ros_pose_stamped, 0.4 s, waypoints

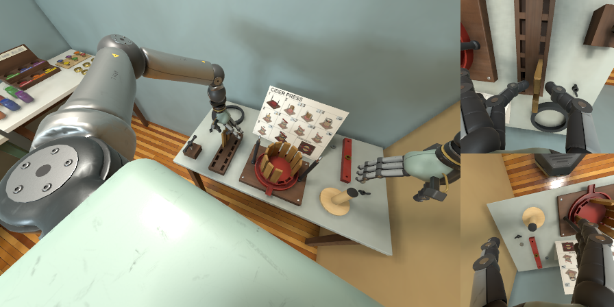R 497 -274 370, -1 0 -100, 0 100 0, 126, tips 0 -75 145, 23 74 147, 0 74 147, -23 74 147. L 556 353 161, 1 -9 -100, -13 99 -9, 26, tips 0 23 145, 23 -103 129, 0 -22 147, -23 -98 134. Base. Camera 115 37 797, 45 28 -85, 52 -85 0
right_pose: {position: {x: 0.4968, y: -0.2739, z: 0.3701}, orientation: {x: 0.002, y: -1.000, z: -0.002, w: 0.004}}
right_gripper: {position: 0.1261}
right_thumb: {thumb_x: 0.0000, thumb_y: -0.0753, thumb_z: 0.1451}
right_index: {index_x: 0.0230, index_y: 0.0737, index_z: 0.1467}
right_middle: {middle_x: 0.0000, middle_y: 0.0737, middle_z: 0.1467}
right_ring: {ring_x: -0.0230, ring_y: 0.0737, ring_z: 0.1467}
left_pose: {position: {x: 0.5559, y: 0.3533, z: 0.1607}, orientation: {x: 0.068, y: -0.997, z: 0.045, w: 0.000}}
left_gripper: {position: 0.0264}
left_thumb: {thumb_x: 0.0000, thumb_y: 0.0226, thumb_z: 0.1451}
left_index: {index_x: 0.0230, index_y: -0.1029, index_z: 0.1288}
left_middle: {middle_x: 0.0000, middle_y: -0.0215, middle_z: 0.1468}
left_ring: {ring_x: -0.0230, ring_y: -0.0976, ring_z: 0.1335}
base: {forward: 0.0000, left: 0.0000, turn_left: 0.000}

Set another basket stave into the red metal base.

right_pose: {position: {x: 0.4967, y: -0.2743, z: 0.3700}, orientation: {x: 0.000, y: -1.000, z: 0.001, w: 0.000}}
right_index: {index_x: 0.0230, index_y: 0.0736, index_z: 0.1468}
right_middle: {middle_x: 0.0000, middle_y: 0.0736, middle_z: 0.1468}
right_ring: {ring_x: -0.0230, ring_y: 0.0736, ring_z: 0.1468}
left_pose: {position: {x: 0.5565, y: 0.3532, z: 0.1472}, orientation: {x: 0.067, y: -0.997, z: 0.043, w: -0.006}}
left_gripper: {position: 0.0146}
left_thumb: {thumb_x: 0.0000, thumb_y: 0.0161, thumb_z: 0.1451}
left_index: {index_x: 0.0230, index_y: -0.1025, index_z: 0.1296}
left_middle: {middle_x: 0.0000, middle_y: -0.0149, middle_z: 0.1468}
left_ring: {ring_x: -0.0230, ring_y: -0.1018, ring_z: 0.1294}
base: {forward: 0.0002, left: -0.0003, turn_left: 0.000}
